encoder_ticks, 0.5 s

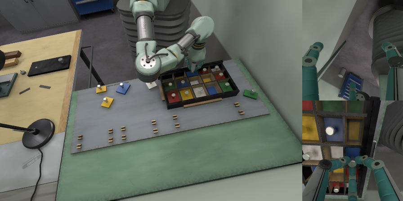R joints 43 67 -53 138 -148 120 110, 316 -308 87, 0 0 -100, -5 100 0, 15, tips 0 -16 146, 13 7 146, -14 8 146. L joints 158 12 -131 131 -60 85 -41, 264 158 353, -12 39 -91, 4 -92 -39, 142, tips 0 82 147, 71 -41 147, -71 -41 147. Torso joints 384. Base. Camera 347 -878 679, -26 45 -85, 93 34 -11
2537,2808,1442,3615,361,3416,3302,15,0,-16,146,13,7,146,-14,8,146,3850,2188,560,3540,1367,3018,1586,142,0,82,147,71,-41,147,-71,-41,147,384,0,0,2048

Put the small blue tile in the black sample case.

2512,2805,1436,3604,346,3392,3307,0,0,-8,143,3,1,141,-3,2,140,3850,2188,560,3540,1367,3018,1586,142,0,82,147,71,-41,147,-71,-41,147,384,0,0,2048
